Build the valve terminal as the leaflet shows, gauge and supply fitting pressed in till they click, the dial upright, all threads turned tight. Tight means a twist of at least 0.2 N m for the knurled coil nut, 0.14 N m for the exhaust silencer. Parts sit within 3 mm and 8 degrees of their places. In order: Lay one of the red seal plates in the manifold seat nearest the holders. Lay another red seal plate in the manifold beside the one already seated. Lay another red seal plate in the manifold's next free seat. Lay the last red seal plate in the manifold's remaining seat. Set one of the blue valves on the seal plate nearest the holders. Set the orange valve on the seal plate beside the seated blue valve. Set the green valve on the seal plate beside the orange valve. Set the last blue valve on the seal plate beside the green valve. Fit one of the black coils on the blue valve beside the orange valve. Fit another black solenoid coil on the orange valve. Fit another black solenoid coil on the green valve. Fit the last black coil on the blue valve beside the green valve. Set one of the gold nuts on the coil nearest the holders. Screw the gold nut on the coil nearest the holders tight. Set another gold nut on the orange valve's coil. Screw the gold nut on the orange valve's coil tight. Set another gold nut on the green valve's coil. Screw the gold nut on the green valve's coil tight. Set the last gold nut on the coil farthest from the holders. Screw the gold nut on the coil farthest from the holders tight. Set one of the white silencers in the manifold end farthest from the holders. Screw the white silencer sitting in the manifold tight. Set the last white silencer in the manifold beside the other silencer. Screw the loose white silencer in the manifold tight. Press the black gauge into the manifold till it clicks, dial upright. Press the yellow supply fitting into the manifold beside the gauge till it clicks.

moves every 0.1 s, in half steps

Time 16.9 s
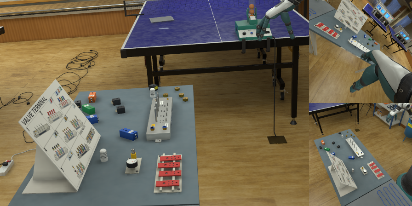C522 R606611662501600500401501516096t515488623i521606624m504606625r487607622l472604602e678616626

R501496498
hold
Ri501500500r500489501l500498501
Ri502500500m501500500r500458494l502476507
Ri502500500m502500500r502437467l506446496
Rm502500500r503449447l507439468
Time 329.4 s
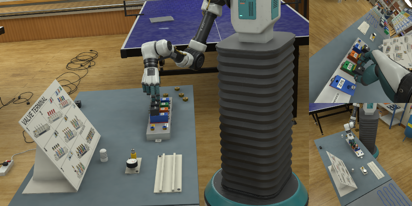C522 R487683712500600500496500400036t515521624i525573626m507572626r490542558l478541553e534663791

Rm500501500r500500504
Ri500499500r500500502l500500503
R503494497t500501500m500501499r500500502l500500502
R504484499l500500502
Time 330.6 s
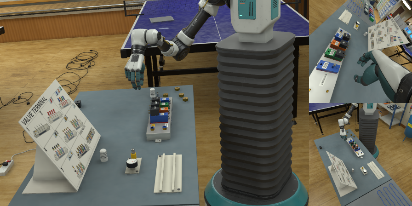C522 R466671731500600500466500406037t515520624i524573626m506573626r490540566l478539559e516652813

R412496582500540500500
R412496582500540500500
R408498583501540502500
R410496582501538502500
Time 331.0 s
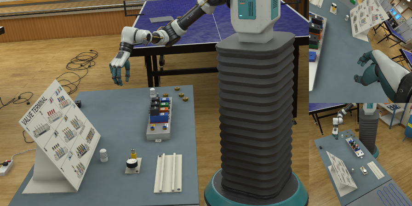C522 R449670747500600500443500418037t515520624i524573626m506573626r490540566l478539559e507638832

R410496582500540500500
R408496583500540500500
R410498582501540502500
R411498584501540502500
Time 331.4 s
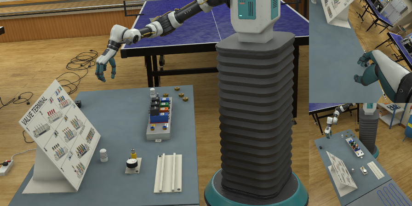C522 R426670767500600500419500442037t515520624i524573626m506573626r490540566l478539559e503627839

R412496582501538502500
R420496573501536502500
R432498562500532500500
R454498544500522500500
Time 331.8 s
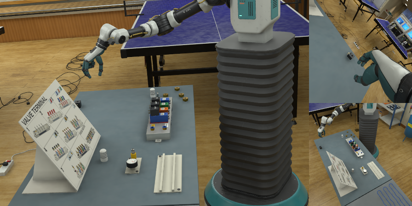C522 R410670782500600499407500463037t515520624i524573626m506573626r490540566l478539559e501626835

R474496526502512501500
R490496511
hold
hold
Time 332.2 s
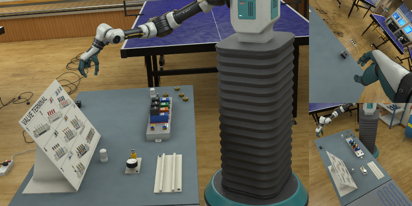C522 R404670787500600500404500471037t515520624i524573626m506573626r490540566l478539559e500627832

hold
B502501499
B507503497
B514505493
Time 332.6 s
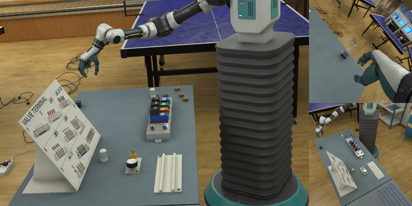C522 R404670787500600500404500471037t515520624i524573626m506573626r490540566l478539559e500627831

B521508489
B528511485
B534513482
B539515480
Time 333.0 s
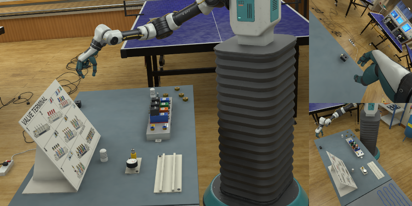C522 R402670783500600500403500476037t515520624i524573626m506573626r490540566l478539559e499627823

B543517478
B545517476
B548518474
B549518474
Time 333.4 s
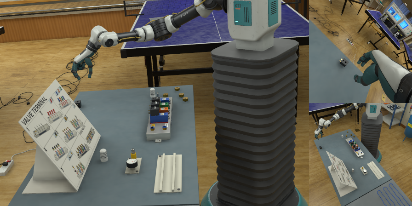C522 R397670777500600500401500483037t515520624i524573626m506573626r490540566l478539559e498627811

R502498499 B550519474
B548518475
B545517477
B541516479
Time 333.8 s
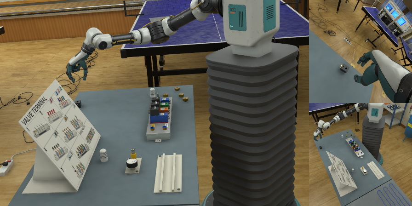C522 R392671771500600501400500490037t515520624i524573626m506573626r490540566l478539559e495627798

B538515480
B532512483
B526510486
B519507490
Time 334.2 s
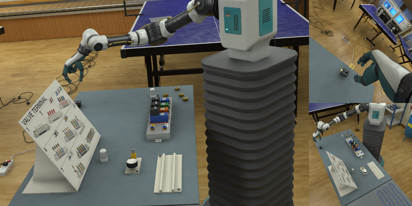C522 R388671768500600501400500495037t515520624i524573626m506573626r490540566l478539559e492627789

B512505493
B505502497
B496498502
R501500498 B492495504
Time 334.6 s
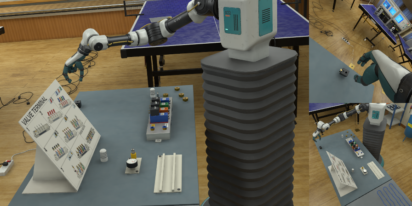C522 R388671769500600500400500495037t515520624i524573626m506573626r490540566l478539559e492627788

R503496495 B493496504
hold
hold
hold
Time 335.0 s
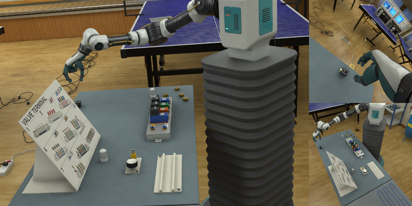C522 R389670769500600500400500495037t515520624i524573626m506573626r490540566l478539559e492627789

R501498498
hold
hold
hold
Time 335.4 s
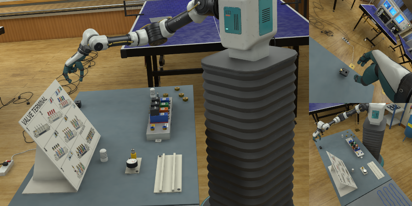C522 R388671769500600500400500495037t515520624i524573626m506573626r490540566l478539559e492627789

hold
hold
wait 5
R503506497t500498500i500502500m500502500
R503522495
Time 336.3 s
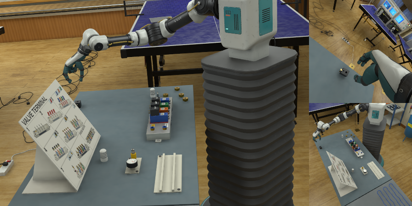C522 R388671769500600500400500495038t515520624i524573626m506573626r490540566l478539559e492628788

R502542491
R501558489
R501562489
R501556489500502500500
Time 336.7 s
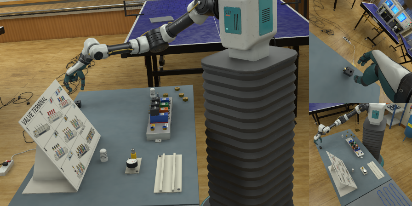C522 R388681767500600500400500495041t515519624i524575626m506575626r490540566l478539559e493634782

R502538491
R503520495
R504506499
hold
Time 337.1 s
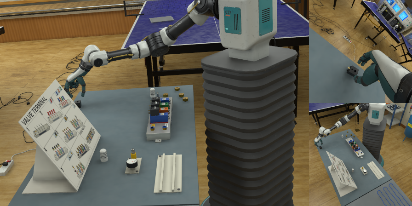C522 R388689766500600500400500496041t515519624i524575626m506575626r490540566l478539559e493637778

hold
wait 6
R502494499
hold
hold
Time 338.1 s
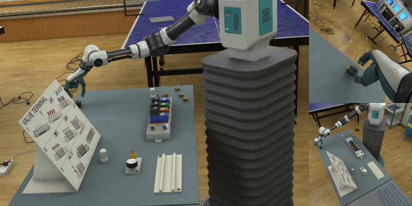C522 R388689766500600500400500496041t515519624i524575626m506575626r490540566l478539559e493637778

hold
R502502501
R502510501
R502518501
R502526501
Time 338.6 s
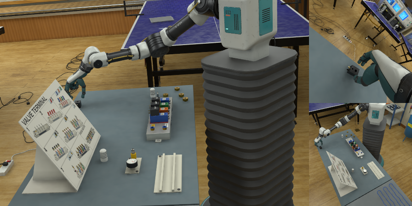C522 R388691766500600500400500496041t515519624i524575626m506575626r490540566l478539559e492638777

R502526499
R504522499
R504514499
R502508499
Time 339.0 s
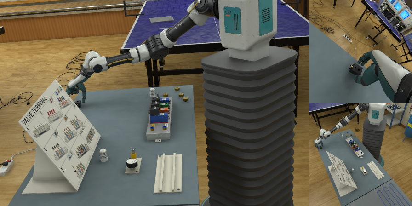C522 R388698767500600500400500496041t515519624i524575626m506575626r490540566l478539559e492639773

hold
R504496499
hold
hold
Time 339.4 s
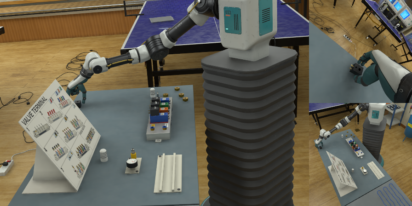C522 R388699767500600500400500496041t515519624i524575626m506575626r490540566l478539559e492640773

hold
Rt500512500i500487500m500487500
hold
Rt500512500i499486500m500487500
Rt500501499i499497499m500498499
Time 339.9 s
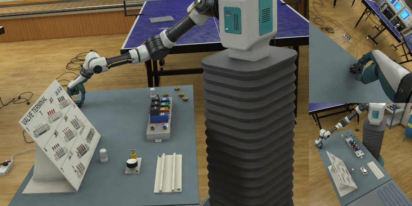C522 R387698767500600500400500496024t515525625i524565626m507565627r490540566l478539559e492640773

Rt501514495i498493497m499493496r500500499l501500499
Rt503528490i498488495m499488494r500500497l501500498
Rt504537485i498483494m499484492l501500497
Rt504535486r500500497
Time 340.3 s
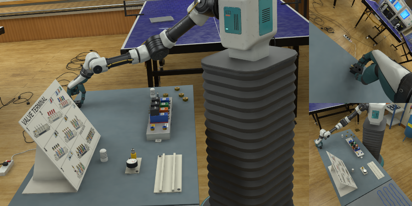C522 R387699767500600500400500496022t515527624i524564625m506564625r490540563l479540557e492640773

R504488499i497482494r500500497l500500498
R504474499m499483493r500500497l500500498
R504452501r500500497l500500498
R507426502500504500500
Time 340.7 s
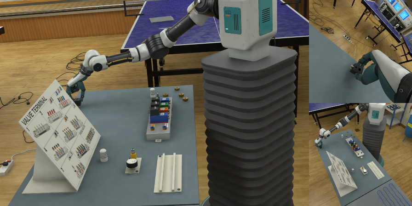C522 R388694767500600500400500496022t515527624i523564626m506564626r491540560l479540554e492639776

R516414506498518501500m499483492r500501497l500501498
R530420511500540500500
R542432516500558500500
R546446517498568499500t503534486r499501499l500501498
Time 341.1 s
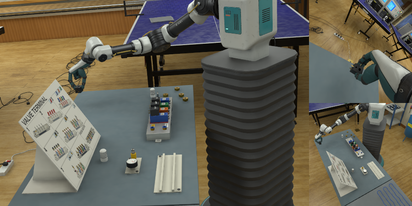C522 R393678769499600500402499522022t515527624i523564626m506564626r491541558l479541552e495634787

R548458518498572499500
R548464518499576498500
R546468519501574498500r500501499
R543470515499566498500
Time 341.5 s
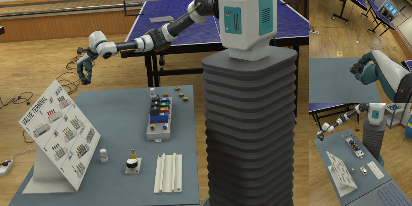C522 R401671772499600500423500564022t515527624i523564626m506564626r490541557l478541551e496634787

R537474515499556498500
R527482509499540498500
R518488505499524498500
R509492502502510499500
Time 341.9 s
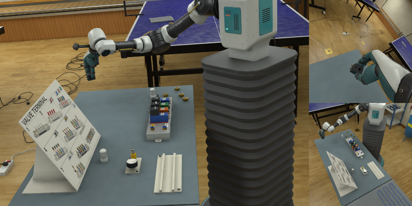C522 R408667775499600499452500588022t515527624i523564626m506564626r490542556l478541551e494635784

hold
hold
hold
hold
hold
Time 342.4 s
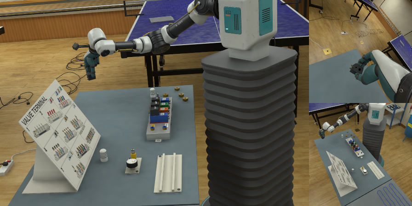C522 R408667775500600500453500588022t515527624i523564626m506564626r490542556l478541551e494635783

B496504500
B489511500
B483517500
B484516500
